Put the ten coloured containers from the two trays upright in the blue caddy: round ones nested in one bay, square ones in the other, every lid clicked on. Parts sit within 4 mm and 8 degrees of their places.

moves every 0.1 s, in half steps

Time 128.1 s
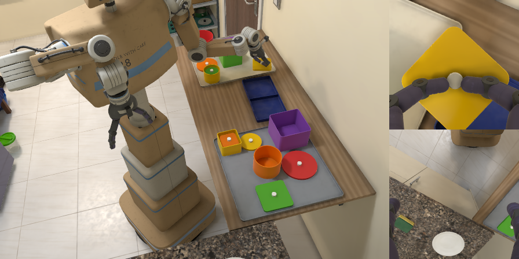C548 R434692426500600500574500567126t500426646i500574647e381618416 L566771602533591525561500421012t500516630i500487630e484727584

L478492395498524500500
L475492394498526502500
L472494395500528502500
L469494399500528500500e501492525
L465494398498530500500e506492520
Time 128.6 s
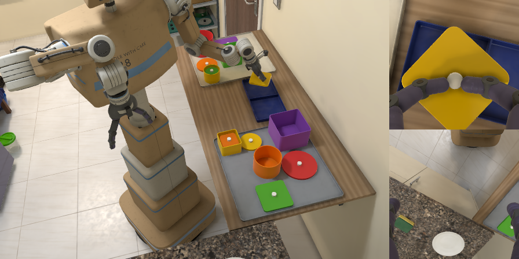C548 R434692426500600500574500567126t500426646i500574647e381617416 L559770572537591517540501408012t500516630i500487630e482725593

L463492401498530500500
L461494401498532500500
L457494398498534500500
L455494400498534500500
L450492401498534500500
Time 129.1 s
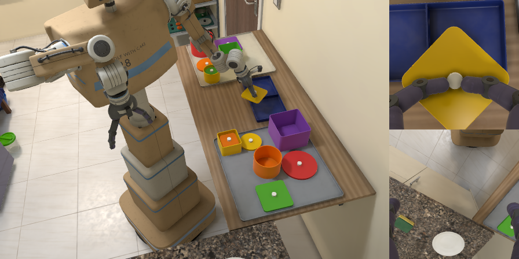C548 R434692426500600500574500567126t500426646i500574647e381618416 L548770545540591505512501401012t500516630i500487630e490722596

L450492403498534500500
L448494402500536500500
L448494402500536500500
L447494406498534500500
L445496406498534500500
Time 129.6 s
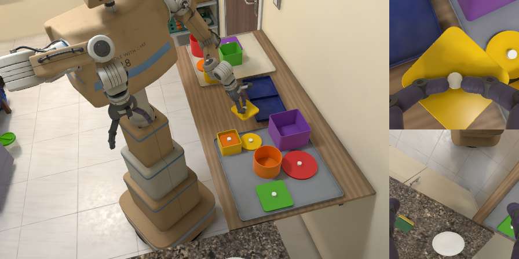C548 R434693426500600500574500567126t500426646i500574647e381618416 L534770519540591493480501402012t500516630i500487630e500721587

L443498405498534500500
L443498405498534502500
L446500412498530502500
L447502416498526500500
L456506433498520500500
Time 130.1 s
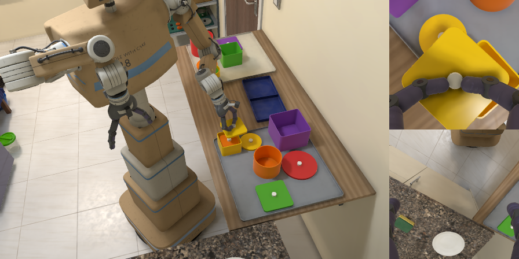C548 R433693426500600500574500567126t500426646i500574647e381618416 L519771493536591481453501412012t500516630i500487630e499724570

L470512459498514500500
L484512480
Lt500493496i500512493
Lt500496498i500508496
hold
